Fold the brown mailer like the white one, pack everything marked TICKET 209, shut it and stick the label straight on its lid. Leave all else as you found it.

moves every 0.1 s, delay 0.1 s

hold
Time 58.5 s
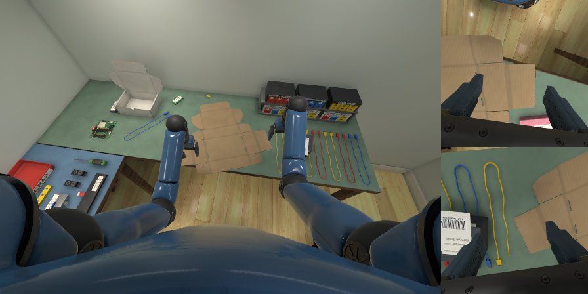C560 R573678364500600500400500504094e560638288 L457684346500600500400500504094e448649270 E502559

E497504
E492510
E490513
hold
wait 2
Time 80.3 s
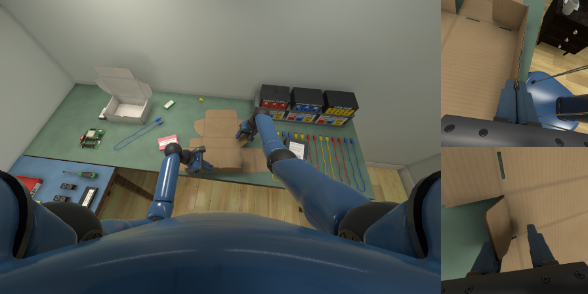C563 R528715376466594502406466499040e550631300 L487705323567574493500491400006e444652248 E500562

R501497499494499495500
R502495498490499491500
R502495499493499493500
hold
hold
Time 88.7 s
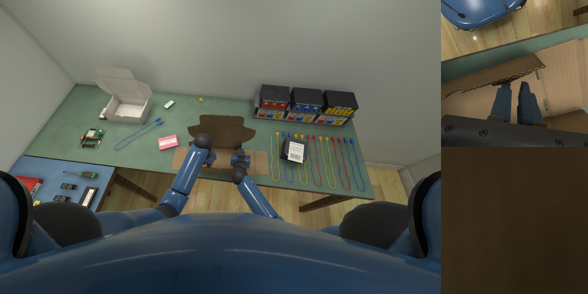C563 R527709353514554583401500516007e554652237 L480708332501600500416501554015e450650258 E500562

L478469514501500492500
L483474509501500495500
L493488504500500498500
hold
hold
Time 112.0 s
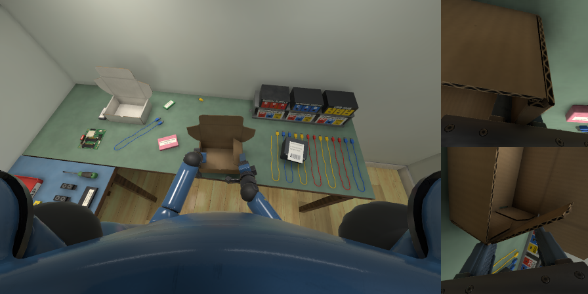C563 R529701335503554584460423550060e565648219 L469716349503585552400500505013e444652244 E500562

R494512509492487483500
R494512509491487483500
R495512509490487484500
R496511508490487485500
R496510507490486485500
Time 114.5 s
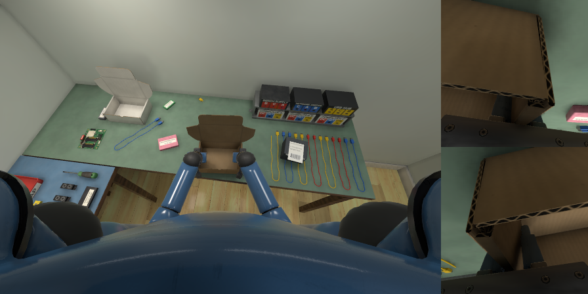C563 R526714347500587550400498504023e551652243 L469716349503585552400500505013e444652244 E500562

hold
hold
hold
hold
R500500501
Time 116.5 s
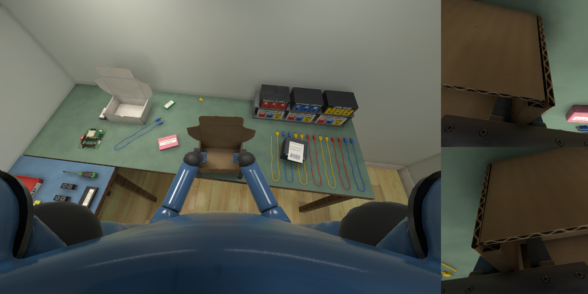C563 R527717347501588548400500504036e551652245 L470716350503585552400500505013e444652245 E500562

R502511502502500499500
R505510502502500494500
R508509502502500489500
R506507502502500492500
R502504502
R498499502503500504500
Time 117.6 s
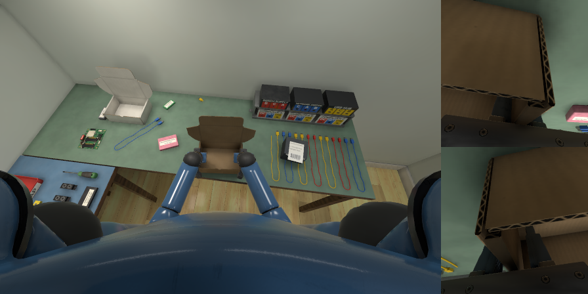C563 R527715346502587550400500504036e551652243 L469716349503585552400500505013e444652244 E500562

R499500501500500500505 L499504500501500500540
L499504500501500500540
L499504500501500500540
L499504500501500500540
L499504500501500500540
L500504500501500500540
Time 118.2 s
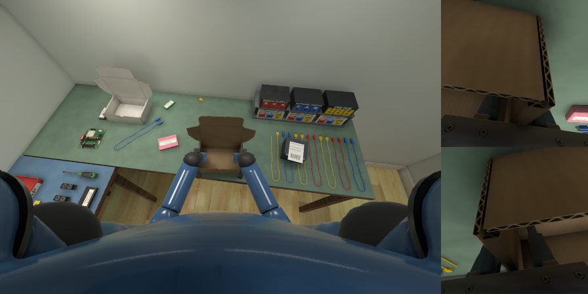C563 R527715346502587550400500504041e551652243 L469716349503585552400500505042e444652244 E500562

L500504500501500500540
L499504500501500500530
hold
hold
R500497500 L500501500
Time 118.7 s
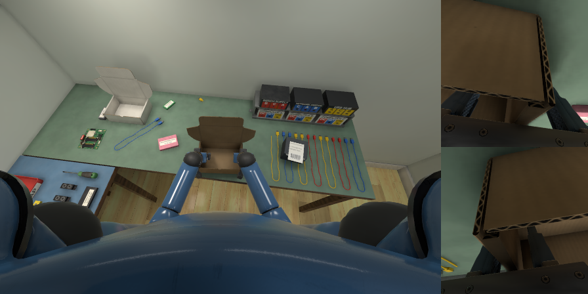C563 R527715346502587550400500504041e551652243 L469716349502585552400500505094e444652244 E500562

R500481500 L500484500
R500464500 L500463500
R501455500500498500500 L500452500501501500500
R502456500500495500500 L497453501499503501500
R507470501498484499500 L483464504494512504500
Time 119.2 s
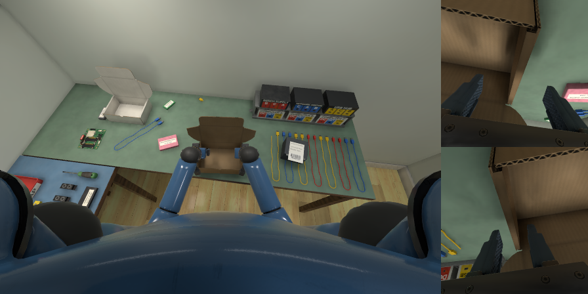C563 R527699346501587550400500501041e552652241 L469700348503585552400499506094e444652241 E500562

R512486502497473497500 L469478509490522508500
R516493504497468497500 L461496514487528509500
R518494505497467497500 L457510518486530510500
R521494506497467498500 L454519521486531510500
R523494506497466498500 L454523523487531509500
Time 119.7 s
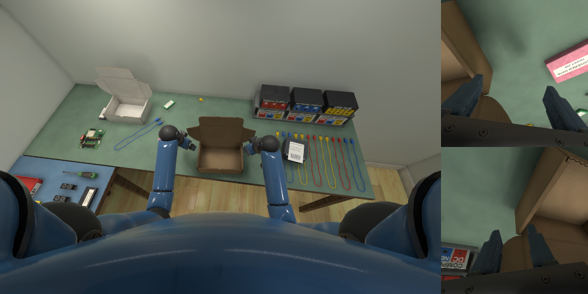C563 R535692347480590540413503450041e551652244 L450695355508595530415491551094e444651256 E500562

R523493507498466498500 L454521524488531509500
R522492510498467499500 L454518525488532509500
R519490513498467499500 L454514524489532509500
R516488516498467499500 L458510521490530508500
R514487519499467500500 L474506512494519505500
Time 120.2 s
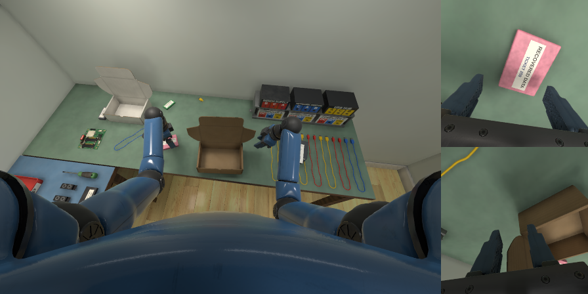C563 R547687353463591517461501408041e555649263 L425706369503600503460498592094e437641285 E500562

R511487519499469500500
R507491511500481500500
hold
hold
R499499499500500499500
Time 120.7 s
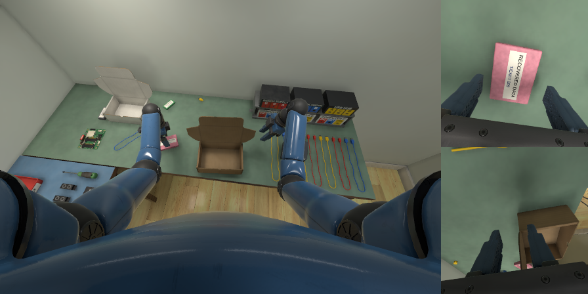C563 R551683359459591502496500400041e559643281 L420707370500600500471500596094e434636293 E500562

hold
hold
L500510500
L500520499
L499521499
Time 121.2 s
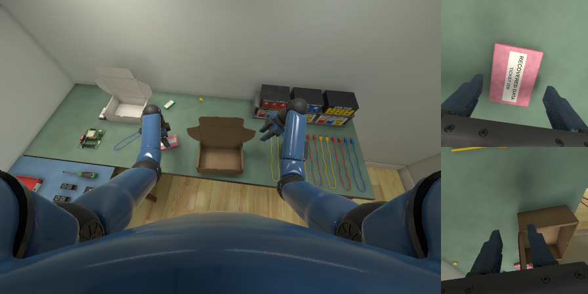C563 R551682359460592502496500400041e559643281 L421710370500600500471500596094e435636293 E500562

L499517500
R500500500 L500516500
L500514500
L500508500
hold
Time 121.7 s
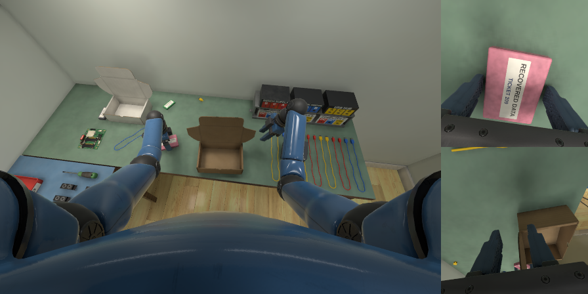C563 R551683359460592502496500400041e559643281 L420719370500600500471500596094e434633296 E500562

hold
L500500499
L500500499500500500483
hold
hold
hold
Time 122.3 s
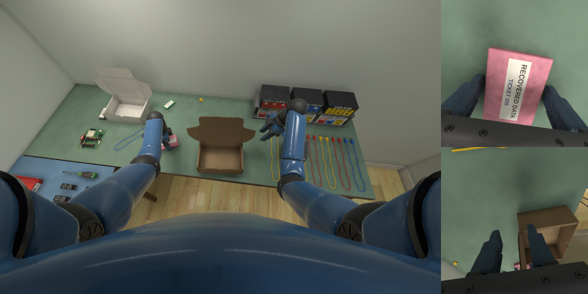C563 R551683359460592502496500400041e559643281 L420719370500600500471500596094e434633296 E500562

hold
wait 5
L500499500
hold
hold
L501482499
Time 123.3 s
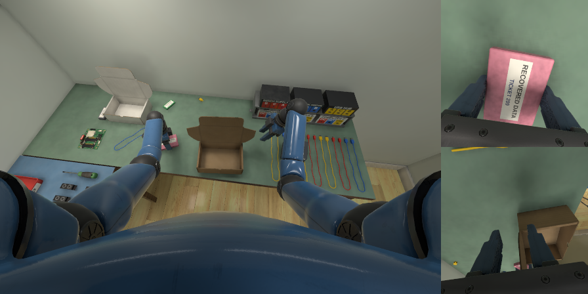C563 R551683359460592502496500400041e559643281 L420719370500600500471500596079e434633296 E500562

L503466495
L510468482501503499500
L517479469502507498500
L525484461502509498500
L531485460502510498500
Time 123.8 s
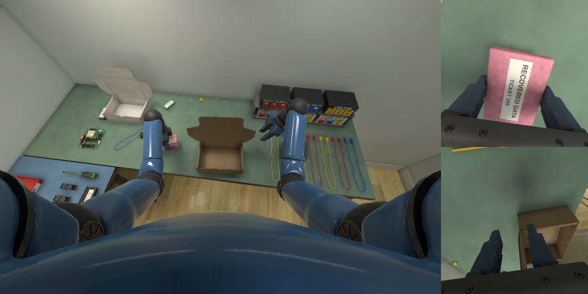C563 R551683359460592502496500400041e559643281 L426706361502600502477498597079e437642283 E500562

L537484463502511498500
L542482469502511498500
L547482476501510499500
L550483483500508500500
L552485490499506500500
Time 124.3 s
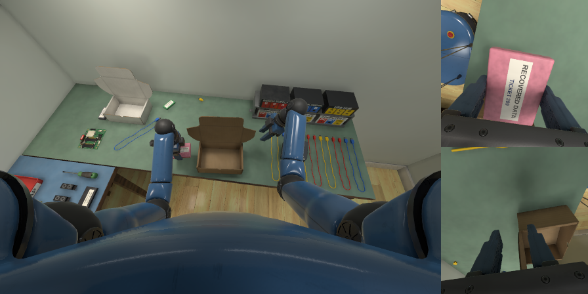C563 R551683359460592502496500400041e559643281 L448697344504600505496495600079e444649263 E500562

L554487495499505501500
L555492498498504501500
L555498500498503502500
L553507499497502502500
L549513498497501502500
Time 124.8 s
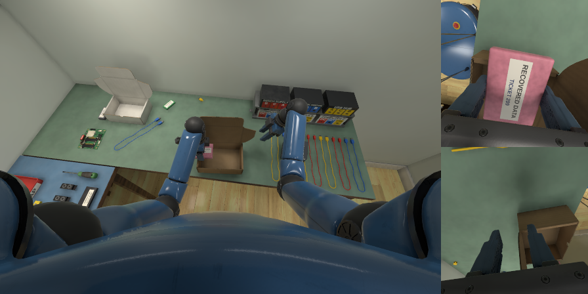C563 R551683359460592502496500400041e559643281 L478693342501600502504498600079e451649265 E500562

L530509498
hold
hold
hold
hold
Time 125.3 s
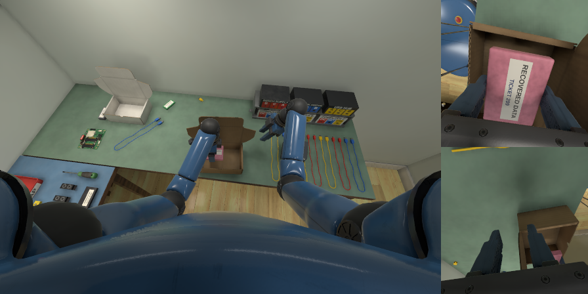C563 R551683359460592502496500400041e559643281 L488696342500600500504500600079e456647269 E500562

hold
L501512500
L501525499
L500529499
L499528499
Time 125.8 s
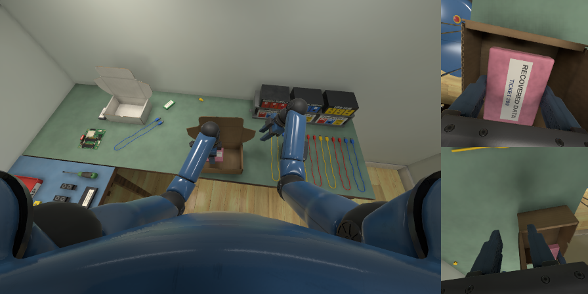C563 R551683359460591502496500400041e559643281 L488704341500600500504500600079e455647268 E500562

L499526499
L500525499
L501519500
L500512500
L500506500
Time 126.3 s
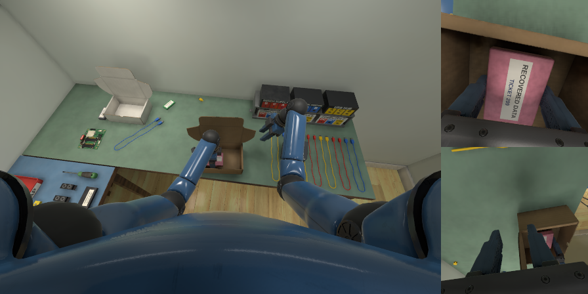C563 R551683359460592502496500400041e559643281 L488717341500600500504500600079e456647269 E500562

hold
hold
hold
R519500500 L500499499500500500510
R539500500 L500496500
R546500500 L500480500
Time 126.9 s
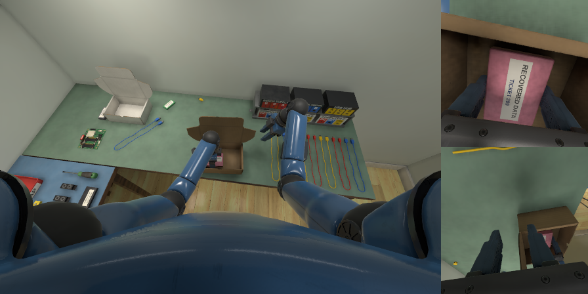C563 R554683359460592502496500400041e561642282 L488718341500600500504500600079e456647269 E500562

R542500500 L500462500
R526500499 L500454500
L496456499500497500500
L478468498500487500500
L459483496501477499500
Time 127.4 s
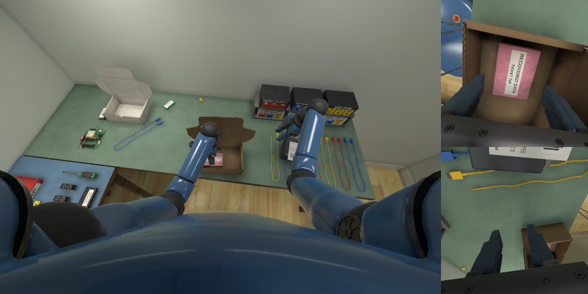C563 R571683359459591502496500400041e567640284 L487699341500600501502499600089e454647268 E500562

L448493496501471498500
L444499497501468497500
L443502499501467498500
L443506499500467498500
L444513500499466499500
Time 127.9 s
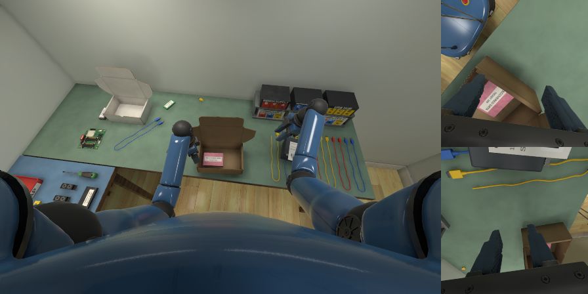C563 R571683359460591502496500400041e567640284 L460695340503600504450499587089e447650260 E500562

L446519500499467500500
L447523499497468502500
L452522498495470504500
L471513499497482503500
L490505499
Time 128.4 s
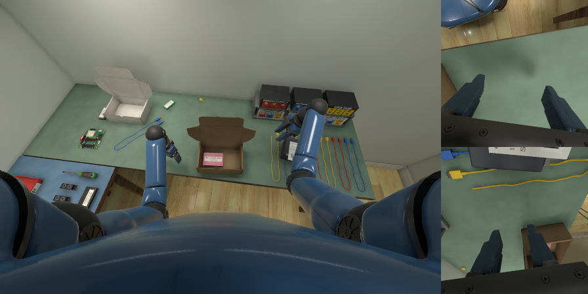C563 R571683359460592502496500400041e567640284 L431705339501600500409501541089e441650260 E500562

L499501499500499501500
hold
hold
hold
hold
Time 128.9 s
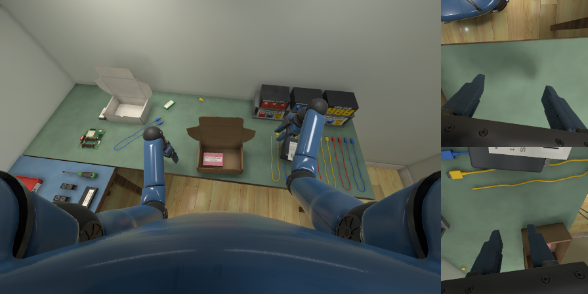C563 R571683359460591502496500400041e567640284 L428706339500600500407500536089e441650260 E500562

R500499500
hold
hold
hold
R500499500 B501502499
B505507496
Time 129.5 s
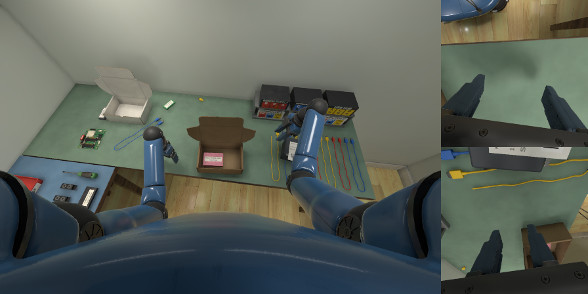C563 R571683359460592502496500400041e567640284 L428706339500600500407500536089e441650260 E500562

B510514492
B515522487
B520529483
B525534480
R498500501 B529539477
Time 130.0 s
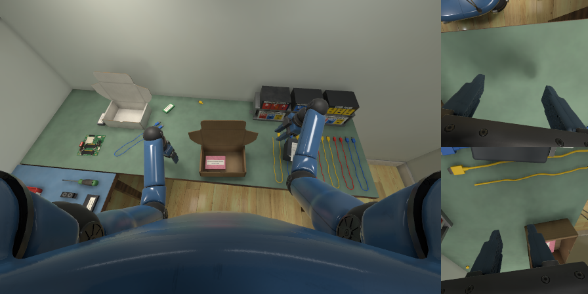C563 R570682360459591502496500400041e566640285 L428706340499600500407499536089e440650261 E500562

B531543475
B533546473
B535547472
B536548471
B535548471
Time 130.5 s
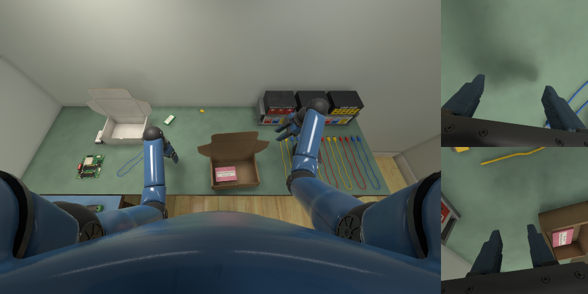C563 R571682359460591502496500400041e567640284 L428706339500600500407500536089e441650261 E500562

B534547472
B532545473
B529541475
B526536478
B522530482
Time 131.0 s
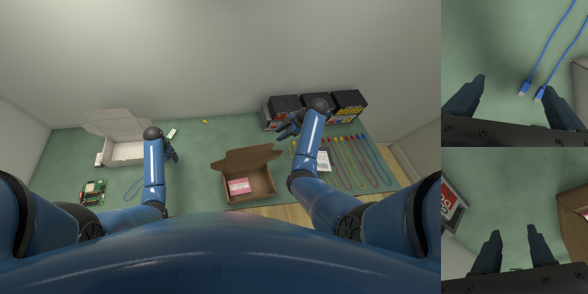C563 R571682359460592502496500400041e568640284 L429707339500600500407500536089e442650260 E500562

B518525486
B513518489
B508511493
hold
hold
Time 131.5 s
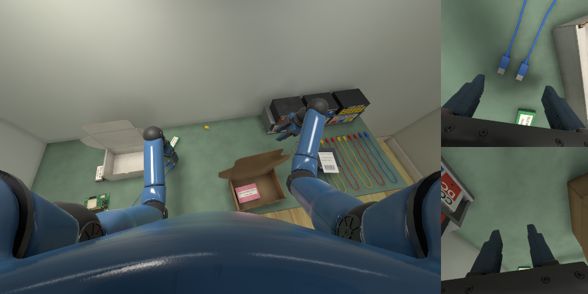C563 R571683359460592501496500400041e568640283 L429707339500600500407500536089e442650259 E500562

L503498502500500500478 B500500500
L510499519
L517500539
L516501550500500500500
L510500551
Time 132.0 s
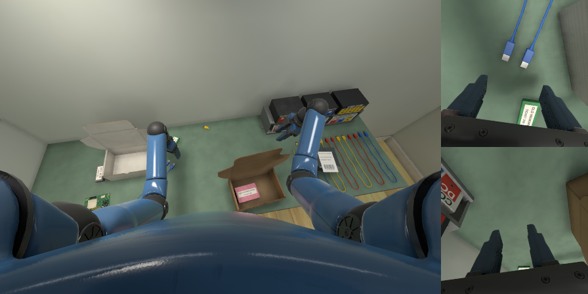C563 R571682360460591502496500400041e567640285 L432706348500600499407500536074e441648270 E500562

L494498546
L480496538
L483497521
L494499506501500500500
hold
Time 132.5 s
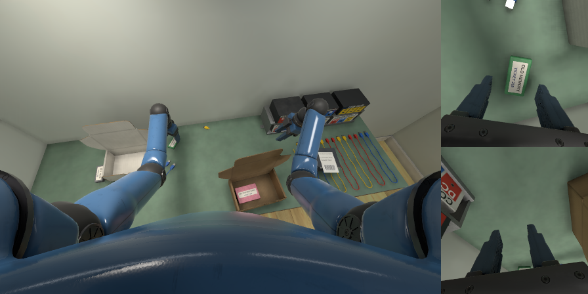C563 R571683359460592502496500400041e567640284 L429706370500600499407500536067e438637291 E500562

L500499499
L500501500
L499510500500499500500
L499518500
L499520500500499500500
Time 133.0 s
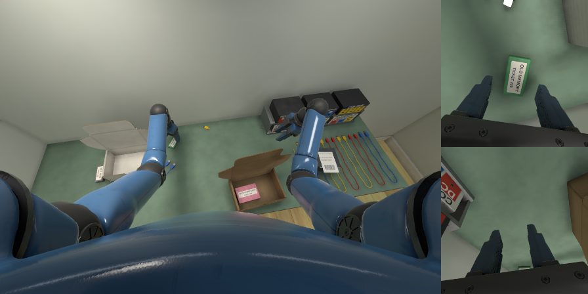C563 R571682359460591502496500400041e567640284 L429708370500600500407500536067e438637291 E500562

L499519500
L499516500501499500500
L500513500
L500508500
hold
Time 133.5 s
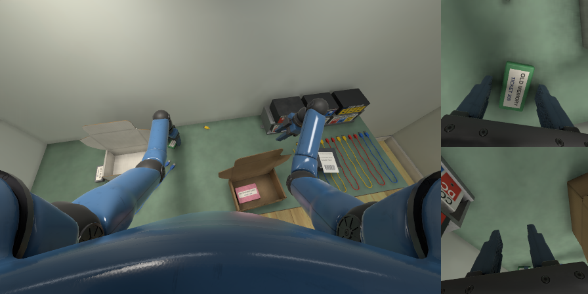C563 R571682359460592502496500400041e567640284 L429718370500600500406500534067e438636294 E500562

hold
hold
L500500500500500500471
hold
hold
L501499499
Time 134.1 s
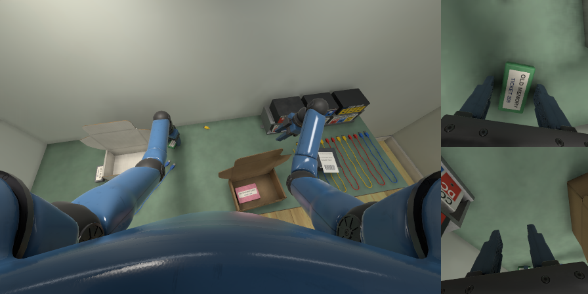C563 R571682359460592502496500400041e567640284 L429718370500600501406500534055e438635294 E500562

hold
hold
hold
hold
L502481499500501499500
L508465494500504497500
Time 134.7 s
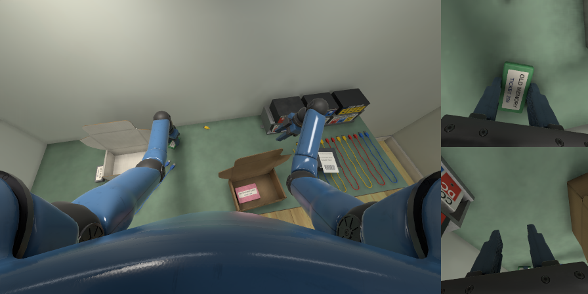C563 R571682359460592502496500400041e567640284 L429717370500600500406500535041e438636294 E500562

L526474481502510491500
L543491467503517485500
L549499458504519483500
L548499456505518483500
L546499454505517484500
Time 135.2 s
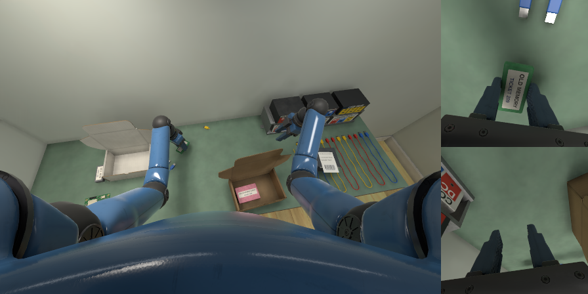C563 R571682359460591502496500400041e567640284 L447708355522597503420517557041e441645276 E500562

L543499452505516485500
L541499450505514486500
L540497449505513487500
L538496448505512488500
L536495447505511489500
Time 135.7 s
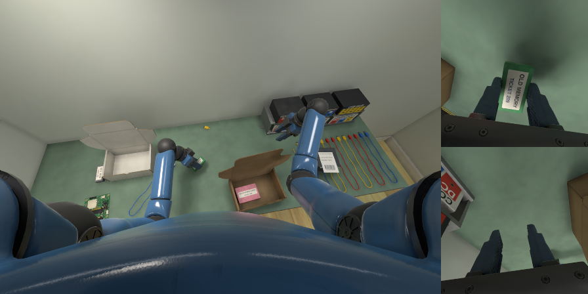C563 R571682359460591502496500400041e567640284 L470707328547588503444527579041e444651249 E500562

L535493448505511490500
L534492448504510491500
L533491449505509492500
L533488450505509494500
L535485452505508497500
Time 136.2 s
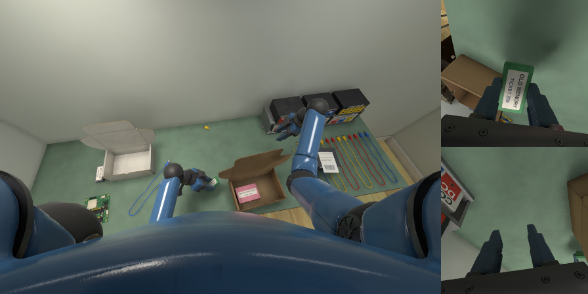C563 R571682359460591502496500400041e567640284 L489703299561579501465526590041e441650223 E500562

L535483457506507500500
L534482468505507503500
L533482481504506508500
L536485498504504515500
L540488512504503521500
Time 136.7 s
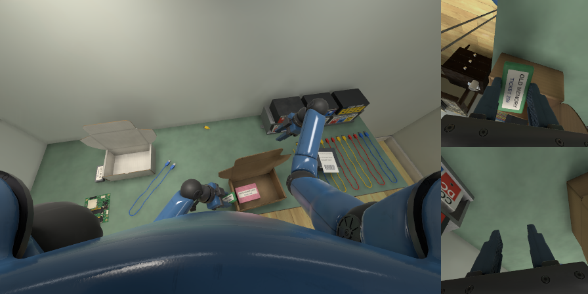C563 R571682360460592502496500400041e567640284 L508694282554584501475515596041e426646218 E500562

L542495522502502526500
L541502527500501528500
L533505524499500524500
L517503512499500513500
hold
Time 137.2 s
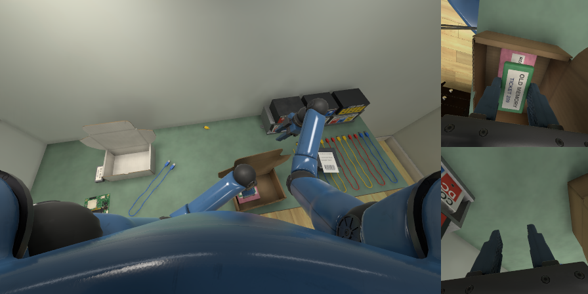C563 R571683359460591502496500400041e566640284 L527693293512599502474502597041e452651248 E500562

hold
hold
L500500500
L501502502
L501510506499500505500
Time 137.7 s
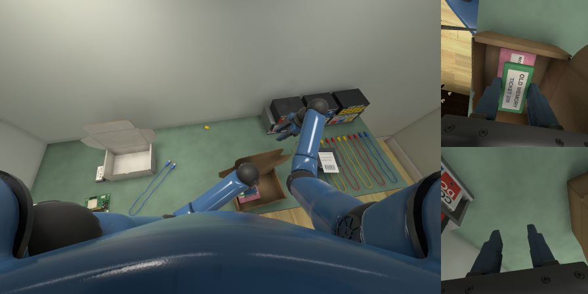C563 R571682359460592502496500400041e568640284 L528694293511599501474501597041e456651250 E500562

L501518510499501510500
L500524508499501508500
L500526503
L499527500500500501500
L499525500
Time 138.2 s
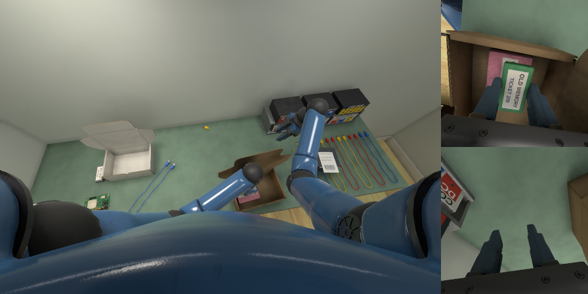C563 R571683359460592502496500400041e567640284 L528706296500600500475500597041e460650253 E500562

L500519500
L500513500
L500507499
hold
hold
L500501500500500500512
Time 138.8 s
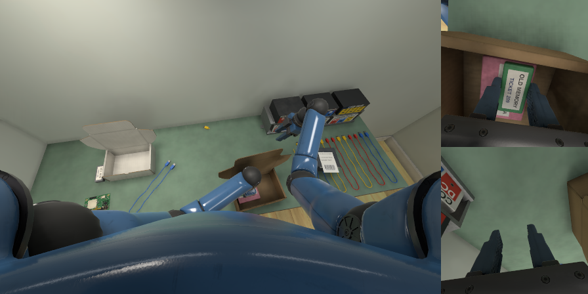C563 R571682359460592502496500400041e567640284 L528713297500600500475500597041e461649253 E500562

hold
hold
hold
hold
hold
L499489499
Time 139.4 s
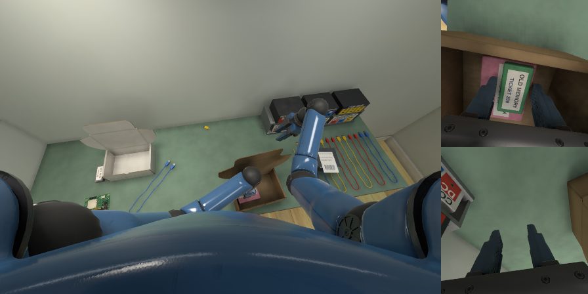C563 R571683359460591502496500400041e567640284 L528714297500600500475500597053e461649253 E500562

L499469499
L496458498500499500500
L488459494
L473470488500498500500
L456486481500496500500
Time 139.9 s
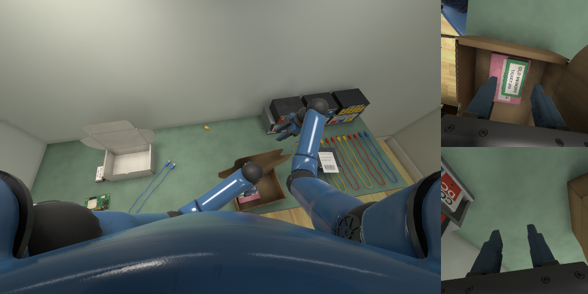C563 R571683359460591502496500400041e567640284 L525698295500600500474500597053e458650252 E500562

L446497476500495501500
L444499474500495502500
L444499479501494502500
L442500487501491502500
L441501496501488502500
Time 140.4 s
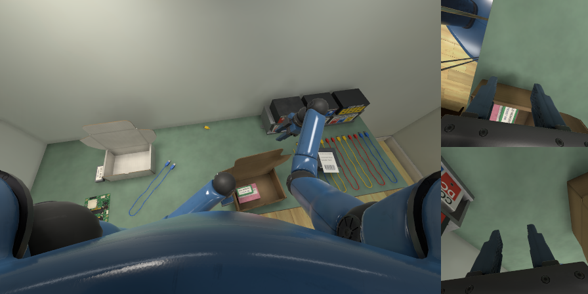C563 R571682359460591502496500400041e567640284 L498694284499600501465499594053e436651236 E500562

L441502504501485502500
L442502510501484502500
L445502513501484501500
L447502515501485501500
L449501516502486502500
